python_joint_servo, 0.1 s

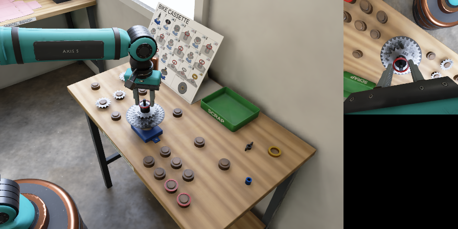R joints 28 -1 100 0 81 -62, 582 -274 146, 0 0 -100, -57 82 0, 42. Base. Camera 97 -847 789, 54 49 -69, 68 -73 0
arm.servo_j([0.483, -0.011, 1.743, -0.002, 1.411, -1.086])
arm.gripper.move(0.042)
base.move(0.000, 0.000, 0.000)

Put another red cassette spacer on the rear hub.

arm.servo_j([0.484, -0.010, 1.757, 0.000, 1.394, -1.087])
arm.gripper.move(0.032)
